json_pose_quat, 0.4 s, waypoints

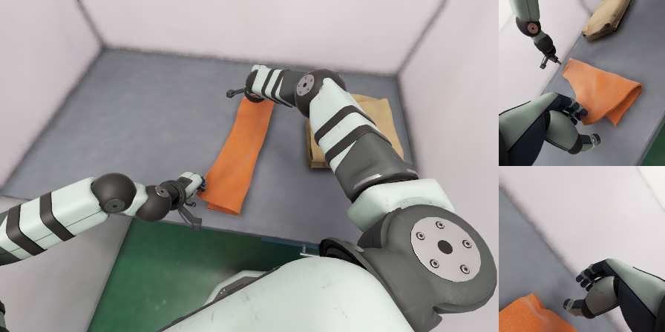R 729 -360 894, 36 -24 -90, 76 -49 43, 33, tips 13 16 105, 17 62 105, 3 62 105, -10 63 103. L 406 -15 896, 1 0 -100, -70 72 -1, 36, tips 13 -15 104, 18 -63 105, 4 -64 105, -10 -64 102. Base. Head -26 60. Camera 116 -30 1510, 44 -22 -87, -44 -90 0
{"right": {"position": [0.729, -0.360, 0.894], "rotation": [0.196, 0.858, 0.464, 0.102], "gripper": 0.033, "thumb": [0.013, 0.016, 0.105], "index": [0.017, 0.062, 0.105], "middle": [0.003, 0.062, 0.105], "ring": [-0.010, 0.063, 0.103]}, "left": {"position": [0.406, -0.015, 0.896], "rotation": [0.004, -0.377, 0.926, -0.003], "gripper": 0.036, "thumb": [0.013, -0.015, 0.104], "index": [0.018, -0.063, 0.105], "middle": [0.004, -0.064, 0.105], "ring": [-0.010, -0.064, 0.102]}, "base": [0.000, 0.000, 0.000], "head": [-0.451, 1.051]}

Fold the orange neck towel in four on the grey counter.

{"right": {"thumb": [0.013, 0.017, 0.105], "middle": [0.004, 0.062, 0.106]}, "left": {"position": [0.403, -0.021, 0.902], "rotation": [0.004, -0.375, 0.927, -0.003], "index": [0.018, -0.064, 0.105], "middle": [0.004, -0.063, 0.105]}}
